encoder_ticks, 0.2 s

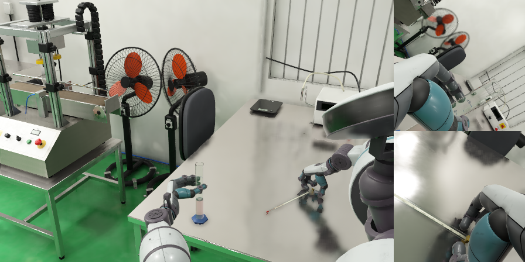R joints -44 60 50 94 68 -31 15, 351 -855 -1, 0 -1 -100, 88 -48 0, 13, tips 24 35 133, 26 81 135, 9 54 93. L joints 79 -9 -67 49 142 -35 -10, 709 -471 165, -56 -83 0, -83 56 0, 26, tips 21 -34 153, 30 -80 154, 6 -81 154. Torso joints 441. Camera 168 636 957, 40 -81 -42, -90 -44 -1
1548,2729,2611,3114,2817,1697,2219,13,24,35,133,26,81,135,9,54,93,2945,1948,1291,2605,3660,1648,1936,26,21,-34,153,30,-80,154,6,-81,154,441

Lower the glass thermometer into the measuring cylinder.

1549,2729,2611,3113,2817,1697,2219,13,24,35,133,26,82,136,9,54,93,2945,1948,1291,2605,3660,1648,1936,11,22,-45,150,30,-74,152,6,-77,153,441
